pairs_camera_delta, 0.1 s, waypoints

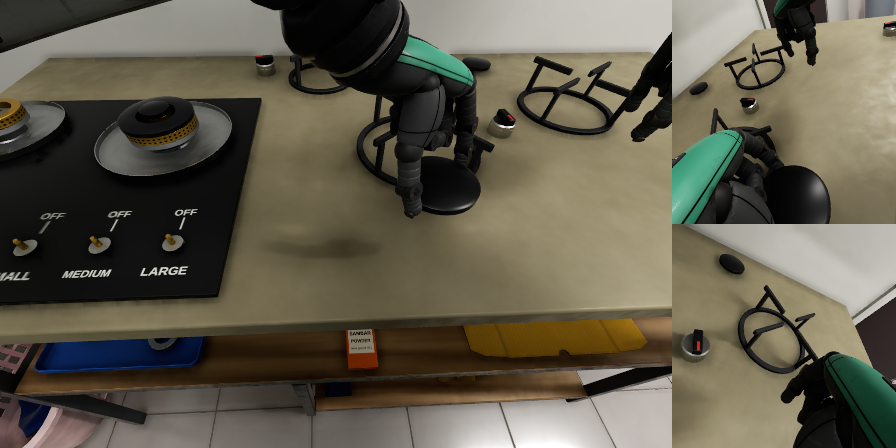R 355 -129 347, -1 63 78, 44 -69 57, 33, tips 15 14 124, 15 79 125, 6 44 74, -10 40 66, -21 39 59. L 100 -45 287, 24 78 58, -69 56 -46, 49, tips 15 -1 124, 15 -87 125, 7 -44 65, -9 -41 58, -21 -40 53. Base. Camera 285, 1 -64 -77

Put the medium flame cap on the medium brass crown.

R: position x=-1 y=+0 z=+0 rotation rx=+0.0 ry=+0.1 rz=+0.0 grip=-1 thumb thumb_x=+0 thumb_y=+0 thumb_z=+0 index index_x=+0 index_y=+0 index_z=+0 middle middle_x=+0 middle_y=+0 middle_z=+0 ring ring_x=+0 ring_y=+0 ring_z=+0 little little_x=+0 little_y=+0 little_z=-1 | L: position x=-100 y=-29 z=+16 rotation rx=-0.4 ry=-9.7 rz=-11.8 grip=-14 thumb thumb_x=+1 thumb_y=-24 thumb_z=-1 index index_x=+2 index_y=+22 index_z=-2 middle middle_x=+0 middle_y=-1 middle_z=-2 ring ring_x=-1 ring_y=-1 ring_z=-1 little little_x=+0 little_y=-1 little_z=-1 | base forward=+0 left=+0 turn_left=+0.0
